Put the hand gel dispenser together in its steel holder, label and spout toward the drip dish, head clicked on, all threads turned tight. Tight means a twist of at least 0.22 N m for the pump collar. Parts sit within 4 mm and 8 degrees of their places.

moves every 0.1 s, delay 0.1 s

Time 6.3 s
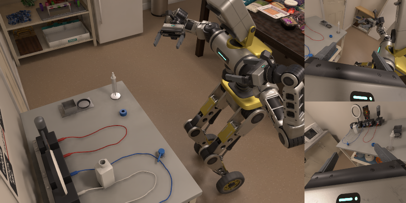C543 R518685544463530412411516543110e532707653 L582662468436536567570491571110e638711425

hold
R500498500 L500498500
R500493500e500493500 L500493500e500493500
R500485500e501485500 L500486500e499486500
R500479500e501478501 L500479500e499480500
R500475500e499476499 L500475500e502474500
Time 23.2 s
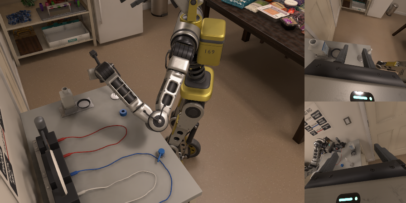C543 R468653593422530445447516583110e537675679 L441703514471560575593500537043e508712444

L530524516502504500500
L518520509502503500500
L508510504
hold
hold
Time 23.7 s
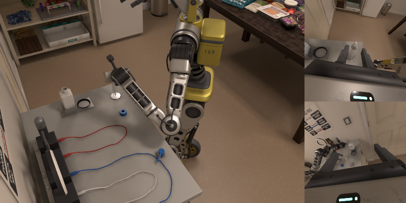C543 R468653593422530445447516583110e537676679 L455712521474557578595500532038e521720447

hold
L496507509
L494514517
L493514518499500499500
L495511515
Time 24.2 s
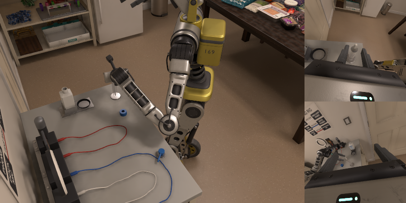C543 R468653593422530445447516583110e537676679 L454716526474557578595500531038e519721449

L496509511500500500500
L497506508
L499503505
hold
hold
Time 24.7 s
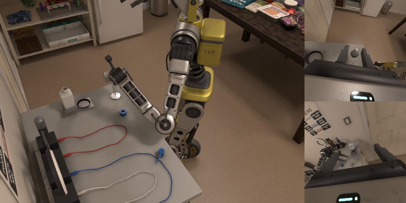C543 R468653593422530445447516583110e537676679 L452719531475558578595499531038e517723451

L500500500500500500462
hold
hold
hold
L500498500
L500487500
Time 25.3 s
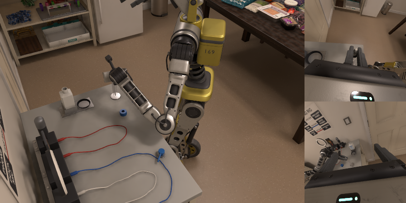C543 R468653593422530445447516583110e537676679 L452719531475558578595499531012e517723452

L500473500
L500462499
L500455500
L500452500e467482501
L500454500
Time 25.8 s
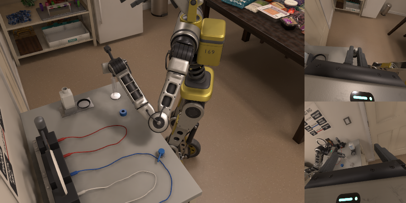C543 R468653593422530445447516583110e537676679 L452704531474558577595500532012e507718450

L500461500
L500470500
L500483500
hold
L500499500
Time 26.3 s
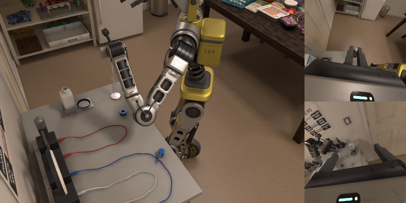C543 R468653593422530445447516583110e537675679 L452685531475558577595499532012e494708450

hold
L497500499
L485499494500496500500
L471497488500491500500
L458495483500487500500
L451494480500484501500
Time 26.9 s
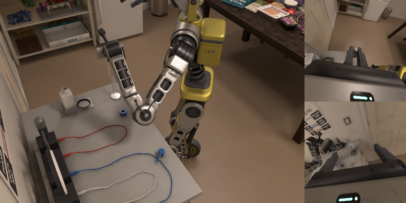C543 R468653593422530445447516583110e537675679 L446685528470558576593499537012e493707450

L450494479500482501500e490492503
L453494479500481501500e489493504
L454494479500480501500e488492505
L454494479500480501500
L452494478500481500500
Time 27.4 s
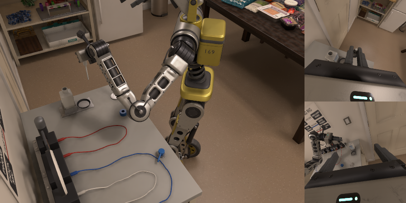C543 R468654593422530445447516583110e537676679 L420681517447558562576500565012e487703451

L450494478500482500500
L455498480499485501500
L465504484499488501500
L480516491500493501500
L493529496
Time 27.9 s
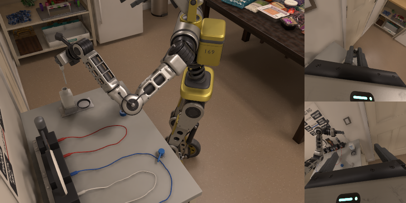C543 R468653593422530445447516583110e537675679 L397680506431558544554500584012e480698455

L499539499e516521498
L500542500
L500543501
L501540500
L501533500
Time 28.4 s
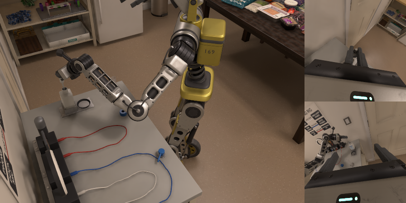C543 R468653593422530445447516583110e537675679 L395702505430557543552501585012e489709454

L500526500
L500523500
L500521500
L500513500
hold
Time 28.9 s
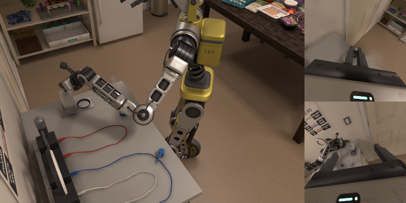C543 R468653593422530445447516583110e537675679 L395715505430557543552501585012e493712454

hold
hold
L501501500
L501502499500500499500
L501502499
L500501500500500500524
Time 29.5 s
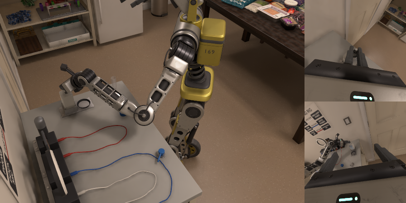C543 R468653593422530445447516583110e537675679 L395716505430558543552500585012e494713454

hold
hold
L500500500
L502498499
L509489495
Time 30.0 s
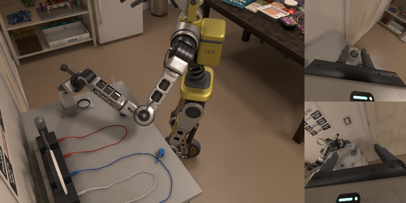C543 R468653593422530445447516583110e537675679 L395716505430558543552500585036e494713454

L516481490500500499504
L523481488499499498500e510493485
L529489489498497495500e513494485
L534504492496495491500e514495486
L538517495493493487504e513496489
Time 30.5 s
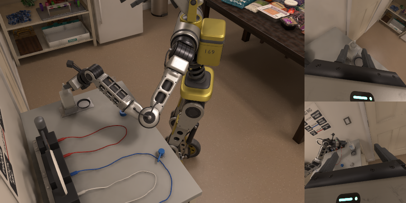C543 R468653593422530445447516583110e537675679 L407709500432562539550499587040e499710448

L539523496492491486500
L537523496493491486500
L535522497494491485500
L533520497494491484504
L530517497494492484500
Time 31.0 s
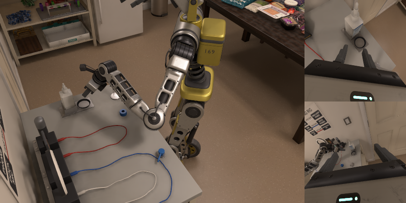C543 R468653593422530445447516583110e537675679 L427721498446582521535499594048e504708443

L529516498495492484500
L529516498495491484500
L530516498495491484504e494491496
L533517498497492484500e498483489
L536518497498492484500e501481487
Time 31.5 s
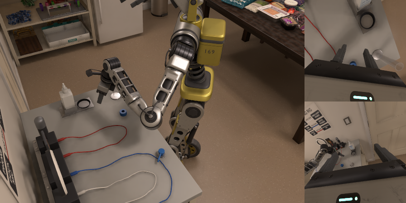C543 R468654593422530445447516583110e537675679 L443729497470595506520500598052e502706443

L539520498498492484500e503482488
L539520499498492485504e505487490
L536518499498492486500e504489492
L531515499499494488500e504490493
L518508499499497494500
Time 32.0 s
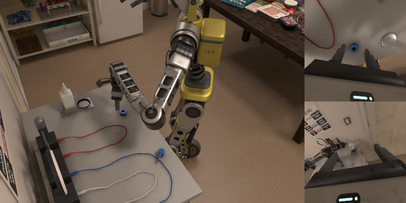C543 R468653593422530445447516583110e537675679 L464740496498600500504500600056e504697436

L507503500500499498500
L500500500
hold
hold
hold
L500511500
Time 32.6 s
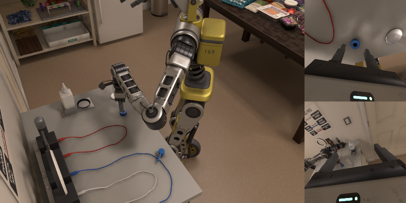C543 R468653593422530445447516583110e537675679 L466741496500600500503500600056e504696436

L500521500
L500523500
L500518500
L500514500
L500511500
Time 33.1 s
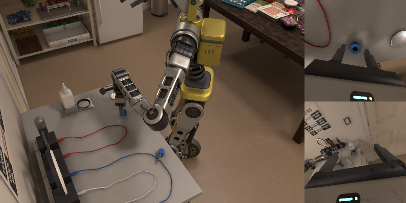C543 R468653593422530445447516583110e537675679 L466749496500600500503500600056e506699436

L500506500
hold
hold
L500500500500500500460
L500500500500501500460
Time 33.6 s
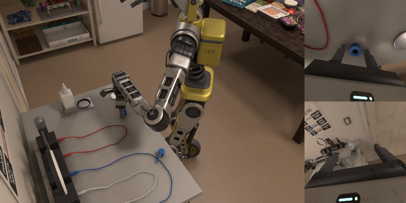C543 R468653593422530445447516583110e537675679 L466752496500600500503500600056e507700437

L500500500500500500460
L500500500500500500490
L500494500500500500490
L500483500500500500490
L500475500
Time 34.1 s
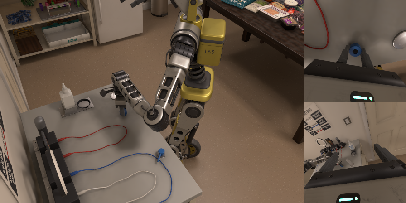C543 R468653593422530445447516583110e537675679 L466751496500600500503500600034e507699437

L501474500
L500481500
L500491500
hold
hold
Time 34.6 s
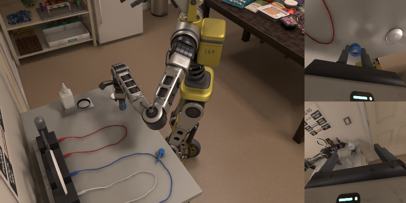C543 R468653593422530445447516583110e537675679 L466741496500600500503500600034e505696436

L487492501500498500500
L474483502500496500500e480499510
L463476503500494500500e471491512
L458472503500492500500e467485514
L455470504500491500500e467484516
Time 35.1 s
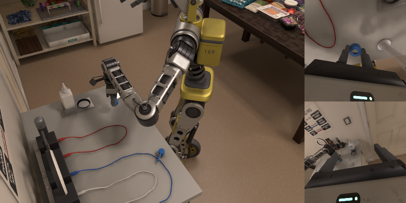C543 R468653593422530445447516583110e537675679 L454733497500600500496500600034e497695439

L455470504500491500500e468480517
L454471505500490501500e469476518
L454471505500489501500e470473520
L453472505500487501500e472472522
L453473505500486501500e474471524
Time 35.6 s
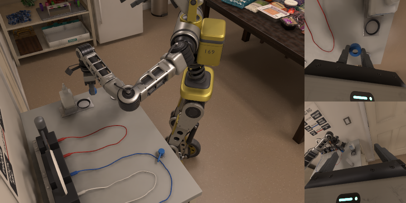C543 R468653593422530445447516583110e537675679 L429718499501600500477500597034e480684449

L452476506500487501500e475471528
L450479507500489501500e475475535
L453483508500491501500
L458489508500492501500
L470499506499494501500
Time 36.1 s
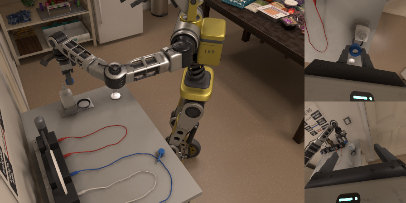C543 R468653593422530445447516583110e537675679 L402706503501600501456500590034e464668470

L482506504499496501500
L491507502
hold
hold
hold
